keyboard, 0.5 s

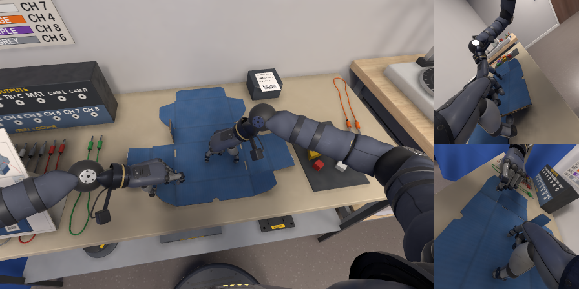R 14 600 374, 0 100 1, -100 0 3, 55, tips 15 -1 125, 15 94 126, 7 44 74, -10 40 66, -21 39 60. L -135 576 263, 32 94 11, -89 34 -29, 29, tips 16 -16 107, 16 -77 107, 6 -43 75, -10 -40 67, -22 -39 60. Camera 616, 0 81 59, 100 0 0

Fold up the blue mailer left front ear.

R> x14 thumb 1 -1 0 index 0 1 -1 L> d63 r2 w8 x1
